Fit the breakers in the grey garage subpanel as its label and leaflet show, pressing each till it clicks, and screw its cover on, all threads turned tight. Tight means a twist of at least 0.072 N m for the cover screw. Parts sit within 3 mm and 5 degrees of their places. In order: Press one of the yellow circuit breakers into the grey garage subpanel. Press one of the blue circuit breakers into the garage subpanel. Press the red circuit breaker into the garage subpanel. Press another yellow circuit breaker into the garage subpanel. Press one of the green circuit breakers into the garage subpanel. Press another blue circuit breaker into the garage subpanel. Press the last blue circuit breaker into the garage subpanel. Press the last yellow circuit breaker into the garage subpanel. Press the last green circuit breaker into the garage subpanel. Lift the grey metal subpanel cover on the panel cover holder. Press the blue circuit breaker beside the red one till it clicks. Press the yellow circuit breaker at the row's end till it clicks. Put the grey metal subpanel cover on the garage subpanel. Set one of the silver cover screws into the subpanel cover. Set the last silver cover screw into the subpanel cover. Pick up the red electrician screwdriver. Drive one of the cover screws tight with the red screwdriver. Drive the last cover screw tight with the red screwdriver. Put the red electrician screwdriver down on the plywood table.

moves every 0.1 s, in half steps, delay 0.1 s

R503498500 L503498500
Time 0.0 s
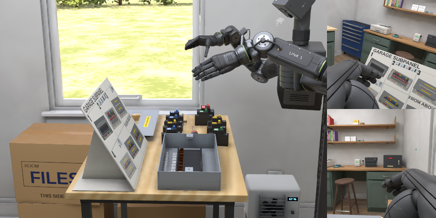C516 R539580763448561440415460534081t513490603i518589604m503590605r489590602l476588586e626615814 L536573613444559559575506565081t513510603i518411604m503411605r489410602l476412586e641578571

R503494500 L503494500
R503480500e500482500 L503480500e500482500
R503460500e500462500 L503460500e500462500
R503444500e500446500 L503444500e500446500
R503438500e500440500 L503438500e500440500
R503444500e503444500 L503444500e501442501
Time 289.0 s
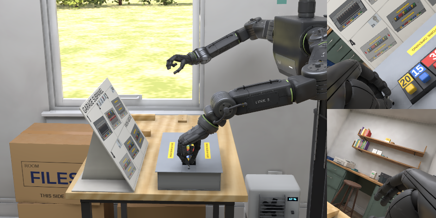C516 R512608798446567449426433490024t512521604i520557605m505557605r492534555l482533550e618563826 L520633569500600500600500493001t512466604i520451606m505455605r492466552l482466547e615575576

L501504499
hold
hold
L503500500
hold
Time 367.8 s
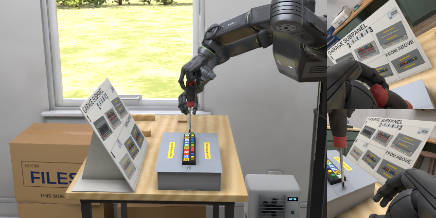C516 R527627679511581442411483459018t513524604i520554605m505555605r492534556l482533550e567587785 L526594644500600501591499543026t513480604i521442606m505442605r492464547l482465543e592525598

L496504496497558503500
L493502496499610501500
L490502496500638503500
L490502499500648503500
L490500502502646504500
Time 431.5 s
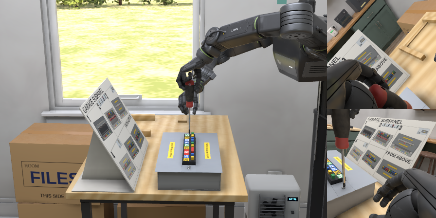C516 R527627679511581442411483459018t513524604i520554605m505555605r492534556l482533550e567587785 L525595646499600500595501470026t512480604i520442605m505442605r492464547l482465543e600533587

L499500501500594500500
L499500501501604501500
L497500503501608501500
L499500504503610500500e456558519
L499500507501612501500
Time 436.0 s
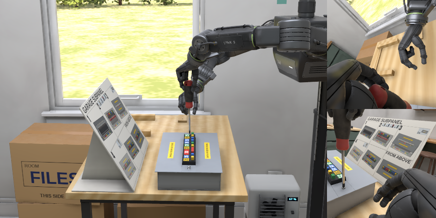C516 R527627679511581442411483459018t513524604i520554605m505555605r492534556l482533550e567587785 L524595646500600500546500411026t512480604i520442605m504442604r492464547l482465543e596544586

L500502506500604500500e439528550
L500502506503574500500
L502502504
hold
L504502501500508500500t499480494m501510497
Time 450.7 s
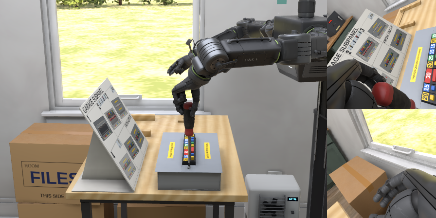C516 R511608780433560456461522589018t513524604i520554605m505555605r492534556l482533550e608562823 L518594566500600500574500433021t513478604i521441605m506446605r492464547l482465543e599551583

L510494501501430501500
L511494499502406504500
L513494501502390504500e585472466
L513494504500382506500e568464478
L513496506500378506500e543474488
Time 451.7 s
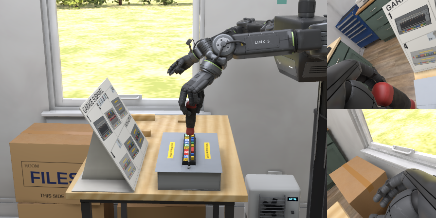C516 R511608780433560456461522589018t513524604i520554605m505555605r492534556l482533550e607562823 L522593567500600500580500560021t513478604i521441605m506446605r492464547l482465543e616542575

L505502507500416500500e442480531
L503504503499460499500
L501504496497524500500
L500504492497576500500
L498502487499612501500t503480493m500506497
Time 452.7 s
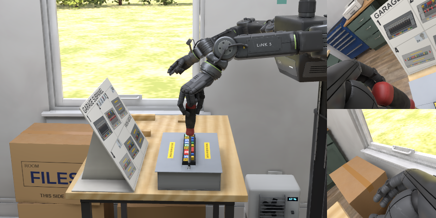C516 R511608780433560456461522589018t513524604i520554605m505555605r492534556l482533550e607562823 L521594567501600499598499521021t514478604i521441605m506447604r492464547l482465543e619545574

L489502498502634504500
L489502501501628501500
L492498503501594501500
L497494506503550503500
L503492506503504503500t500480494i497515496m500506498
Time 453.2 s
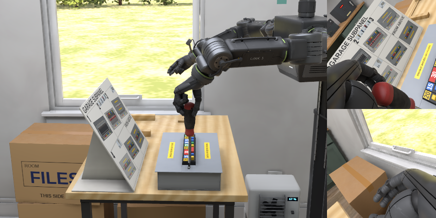C516 R511608780433560456461522590018t513524604i520554605m505555605r492534556l482533550e607562823 L519594566501600499578499437021t514478604i521441605m506447604r492464547l482465543e601552582

L509492502500470503500e541486475
L513494501500438503500
L513496501500412503500
L513498501503392503500
L511496502502382504500
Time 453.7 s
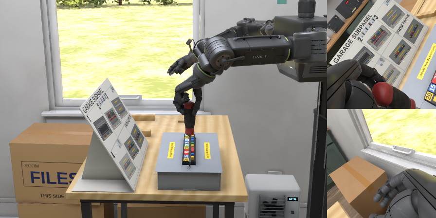C516 R511608780433560456461522589018t513524604i520554605m505555605r492534556l482533550e608562823 L520593566500600499590499457021t513478604i521441606m506446605r492464547l482465543e610549577

L512496505502378504500e546468488
L512496508500376506500e522474496
L512496508500376506500
L510496509499376504500
L508496510500376503500
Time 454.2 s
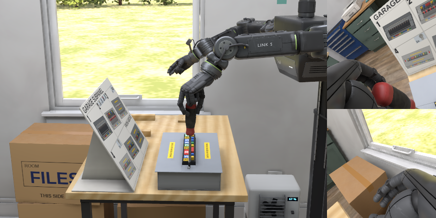C516 R511608780433560456461522589018t513524604i520554605m505555605r492534556l482533550e607562823 L522594567500600499590500543021t513478604i521441606m506446605r492464547l482465543e618544574

L505496510500378500500
L505502507500408500500
L504506504499450499500
L503506500497512500500e504500498
L501502493497568500500
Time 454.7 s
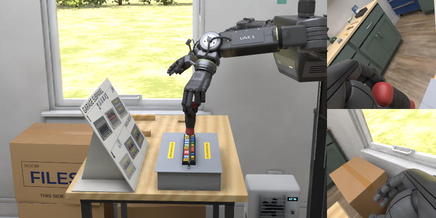C516 R511608780433560456461522589018t513524604i520554605m505555605r492534556l482533550e607562823 L523594568500600499548501587021t512478604i521441606m506446605r492464547l482465543e611541578

L499502489499606501500
L495502487500626500500
L492502488499634501500t503480494
L490502491500638503500
L490502493500638503500
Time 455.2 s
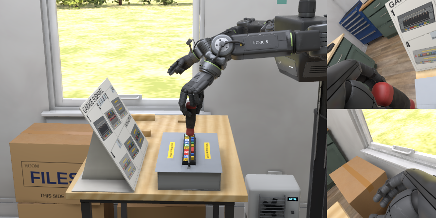C516 R511608780433560456461522589018t513524604i520554605m505555605r492534556l482533550e607562823 L522594567500600499594500534021t513478604i521441606m506446605r492464547l482465543e619546573

L488502495502638504500
L489502498502634504500e415526531
L487504499501630501500e380520558
L490502502501606501500
L495502506501568501500
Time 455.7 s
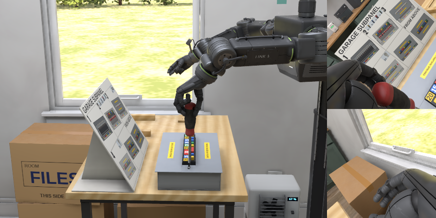C516 R511608780433560456461522590018t513524604i520554605m505555605r492534556l482533550e607562823 L520594566501600499589499455021t514478604i521441606m506447604r492464547l482465543e609550577

hold
hold
hold
hold
hold
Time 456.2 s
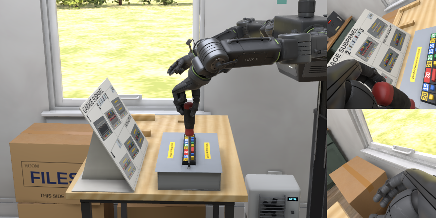C516 R511608780433560456461522589018t513524604i520554605m505555605r492534556l482533550e608562823 L519594566500600499573500431021t514478604i521441606m506447605r492464547l482465543e599552583

L501498501500496500500
L504494501500488500500
L506494500501474501500
L507494501503456503500
L510494501502430504500
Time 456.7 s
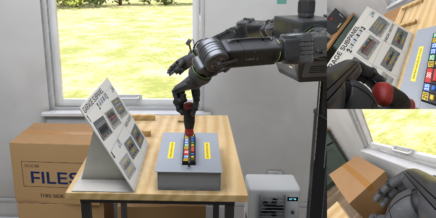C516 R511608780433560456461522589018t513524604i520554605m505555605r492534556l482533550e608562823 L519594566500600499576499435021t514478604i521441606m506446605r492464547l482465543e601551582

L513494501502406504500e590476457
L513494501502388504500e582470466
L513494504502380504500e564464480
L513496506502378504500e542472489
L512496508502378504500e515478498
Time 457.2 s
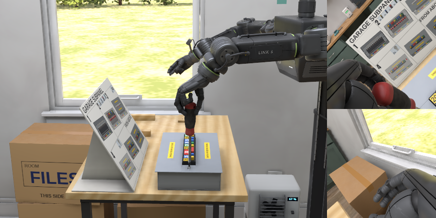C516 R511608780433560456461522589018t513524604i520554605m505555605r492534556l482533550e608562823 L521593566500600499600500499021t514478604i521441606m506446605r492464547l482465543e618545574

L510496507502376504500t501480494
L509496508500376503500
L508496510499374501500
L506498511499382501500e431472537
L505502507497416500500
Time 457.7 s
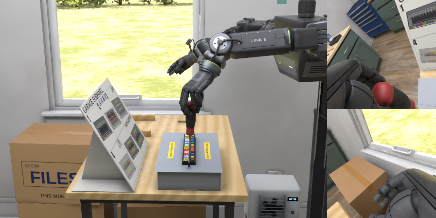C516 R511608780433560456461522590018t513524604i520554605m505555605r492534556l482533550e607562823 L523593567500600500569500573021t513478604i521441606m506446605r492464547l482465543e613541577

L503506503497462500500
L501504496499524499500
L500502492499576499500
L498502487499612501500
L495502487499628501500e552532472
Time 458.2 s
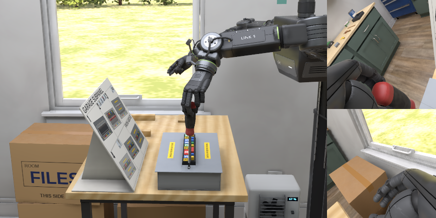C516 R511608780433560456461522589018t513524604i520554605m505555605r492534556l482533550e608562823 L522594568500600499566501575021t513478604i521441606m506446605r492464547l482465543e615542576

L494502489500636503500e533528481
L491502492500638503500
L488502495500638503500
L487502496502638504500
L489502498500634503500
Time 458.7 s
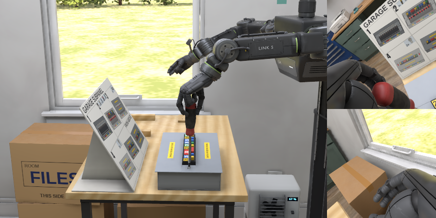C516 R511608780433560456461522589018t513524604i520554605m505555605r492534556l482533550e607562823 L521594567501600499600499503021t513478604i521441606m506446605r492464547l482465543e618547574

L489502501501628501500
L492500503501594501500
L497494506503550503500
L503494506503504503500
L509494502503470503500
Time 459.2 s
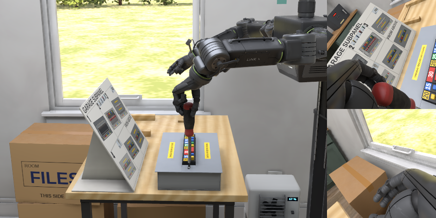C516 R510608780433560456461522589018t513524604i520554605m505555605r492534556l482533550e608562823 L518594566500600499576499435021t513478604i521441606m506446605r492464547l482465543e601552581

L511494502501438501500e575482462
L513494501500412503500e589474459
L511496502502392504500e586470465
L513496504502382504500e571470475
L512496505503378506500e546468488
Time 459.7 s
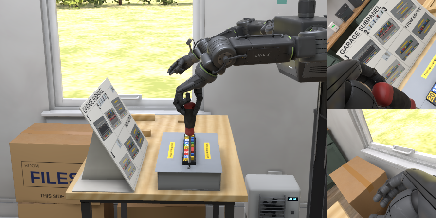C516 R511608780433560456461522589018t513524604i520554605m505555605r492534556l482533550e608562823 L520593566500600498598499479021t513478604i521441606m506446605r492464547l482465543e616547574

L512496505502378504500e520478496
L510496507500376506500
L510496509500376503500
L508496510499374501500
L506498511500378500500
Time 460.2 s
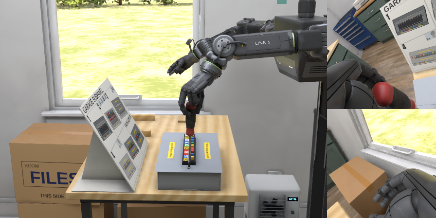C516 R511608780433560456461522589018t513524604i520554605m505555605r492534556l482533550e607562823 L522593567500600500582500557021t513478604i521441606m506446605r492464547l482465543e616543575

L506502508497408500500
L504506504497450500500
L503506497497512500500e504500498
L500504492500568500500
L498504487500606500500
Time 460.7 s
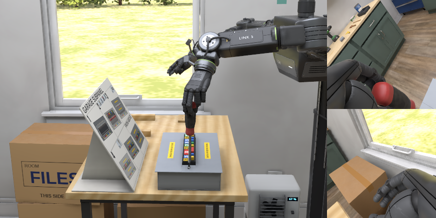C516 R511608780433560456461522589018t513524604i520554605m505555605r492534556l482533550e607562823 L522594568499600499550501587021t513478604i521441606m506446605r492464547l482465543e610541578

L495502487499626501500
L494502489499634501500
L491502492500638503500
L488502495500638503500
L487502496502638504500
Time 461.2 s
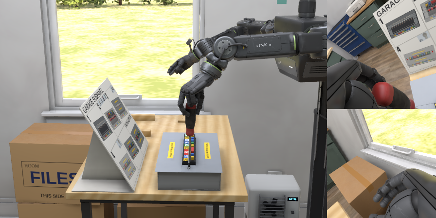C516 R511608780433560456461522589018t513524604i520554605m505555605r492534556l482533550e607562823 L521594567501600499599499516021t513478604i521441606m506446605r492464547l482465543e618548573

L489502498500636503500e414524533
L489504498501632501500e378520560
L490502502501606501500
L495502506503568503500
hold
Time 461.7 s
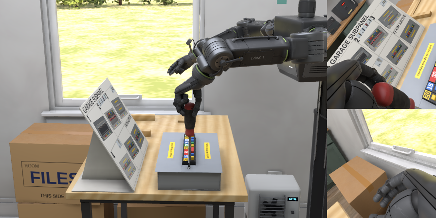C516 R511608780433560456461522589018t513524604i520554605m505555605r492534556l482533550e607562823 L519594566501600499582498442021t513478604i521441606m506446605r492464547l482465543e604551580

hold
hold
L503502500500502500500
hold
hold
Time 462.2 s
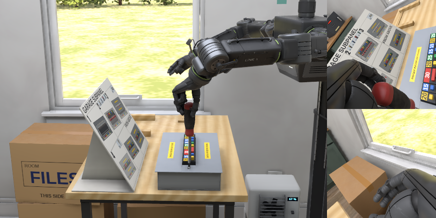C516 R511608780433560456461522589018t513524604i520554605m505555605r492534556l482533550e608562823 L519594566500600499572500431021t513478604i521441606m506446605r492464547l482465543e598552583

L501502501500500500500
L504498501500496500500
L504494501501488501500
L506494503501474501500
L507494501503456503500
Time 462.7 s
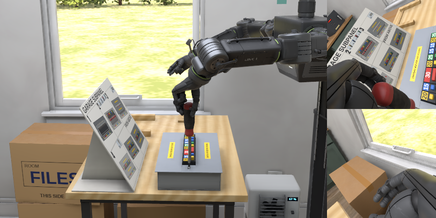C516 R511608780433560456461522589018t513524604i520554605m505555605r492534556l482533550e608562823 L519594566500600499575499434021t513478604i521441606m506446605r492464547l482465543e601551582

L510494501503430503500
L513494501502406504500e590476457
L513494501502388504500e585468466
L513494504500380506500
L513496506502378504500
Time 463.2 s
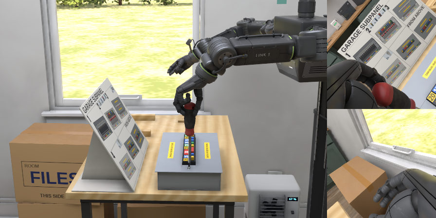C516 R511608780433560456461522589018t513524604i520554605m505555605r492534556l482533550e608562823 L520594566501600499597499474021t513478604i521441606m506446605r492464547l482465543e614548575

L512496508502378504500e515480498
L509496508502376504500e490482508
L509496508499376504500e465480517
L508496510499374501500e443472530
L508498510499382501500e432474536
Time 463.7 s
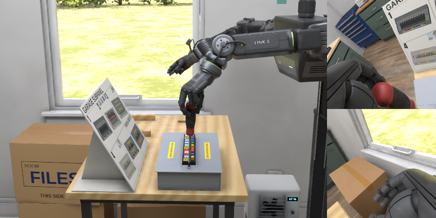C516 R511608780433560456461522589018t513524604i520554605m505555605r492534556l482533550e607562823 L522594567500600500580500560021t513478604i521441606m506446605r492464547l482465543e616542575

L505500507499416499500
L503506503499462499500
L501506496499524499500
L501502490497576500500
L498502487499612501500e558526469
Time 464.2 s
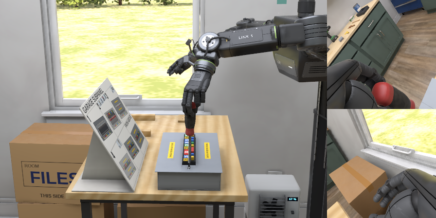C516 R511608780433560456461522589018t513524604i520554605m505555605r492534556l482533550e608562823 L522594568500600499551501586021t513478604i521441606m506446605r492464547l482465543e610540578

L495502487499628501500e554528473
L492502490500636503500e533530481
L490502493500638503500e507532493
L488502495500638503500t503479493
L487502496502638504500
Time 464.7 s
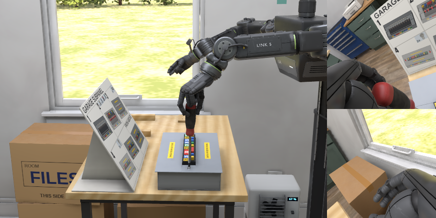C516 R511608780433560456461522589018t513524604i520554605m505555605r492534556l482533550e607562823 L521594567501600499599499512021t513478604i521441606m506446605r492464547l482465543e618547574

L489502498500634503500
L487502499501628501500
L492500503501594501500
L497494506503550503500
L505494507503504503500
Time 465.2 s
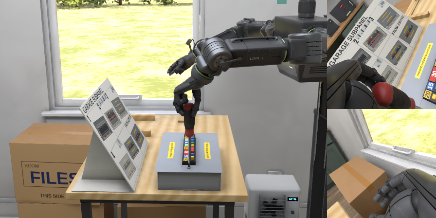C516 R511608780433560456461522589018t513524604i520554605m505555605r492534556l482533550e607562823 L518594566501600499578499437021t514478604i521441606m506447605r492464547l482465543e601552582

L510494504503470503500
L513494501501438501500e573482461
L511496499500412503500e583474459
L511496502502392504500e583468465
L511496502502382504500
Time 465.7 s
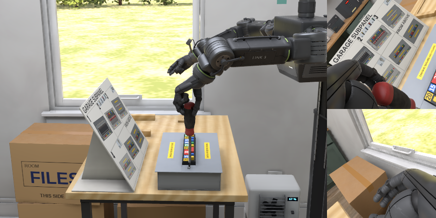C516 R511608780433560456461522589018t513524604i520554605m505555605r492534556l482533550e608562823 L520594566501600499593499464021t514478604i521441606m506446605r492464547l482465543e613548575

L513496506503378506500
L513496506500376506500
L512496508500376506500e496482504
L509496508499376504500t501480493m499505498
L508496510500376503500
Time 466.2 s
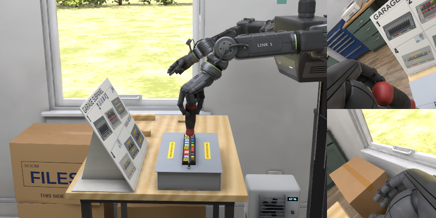C516 R511608780433560456461522589018t513524604i520554605m505555605r492534556l482533550e608562823 L522594567500600499590500543021t514478604i521441606m506446605r492464547l482465543e618544574

L505496510500378500500
L505500507500408500500
L504506504499450499500
L503506500497512500500e504498498
L501504493497568500500
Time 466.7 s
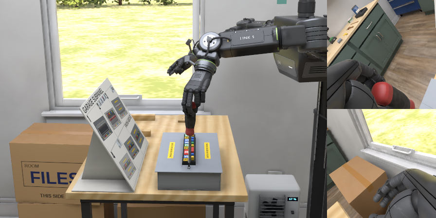C516 R511608780433560456461522589018t513524604i520554605m505555605r492534556l482533550e608562823 L522594568499600499548501588021t512477604i521441606m505446605r492464547l482465543e610541578

L499502489497606500500
L495500487500626500500
L492502488499634501500
L490502491500638503500
L488502495500638503500
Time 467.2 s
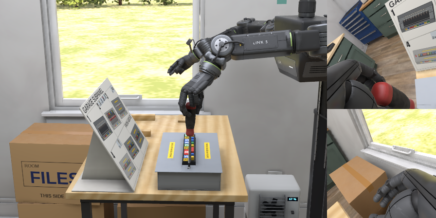C516 R511608780433560456461522589018t513524604i520554605m505555605r492534556l482533550e607562823 L521594567500600499594500534021t512477604i521441606m505446605r492464547l482465543e619546573

L490502496502638504500
L489502498502634504500
L489504498501628501500e384522557
L490502502501606501500e379514568
L495502506501570501500
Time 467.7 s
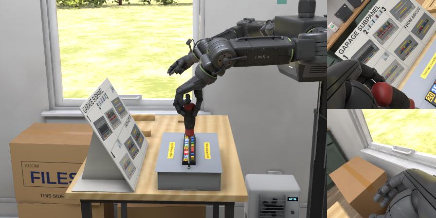C516 R511608780433560456461522589018t513524604i520554605m505555605r492534556l482533550e607562823 L519594566501600499590499456021t512477604i521441606m505447604r492464547l482465543e609551577

hold
hold
hold
hold
hold
